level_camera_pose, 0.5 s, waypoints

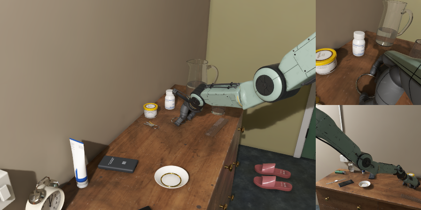R 98 608 1129, -43 89 15, 34 0 94, 36, tips 22 18 134, 21 95 134, 8 52 89, -13 48 79. Camera 612, 0 42 91, 100 0 0
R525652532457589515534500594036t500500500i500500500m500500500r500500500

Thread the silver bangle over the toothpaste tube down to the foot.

R525648532457589515534500594021t499505500i501492500m500500493r500500494
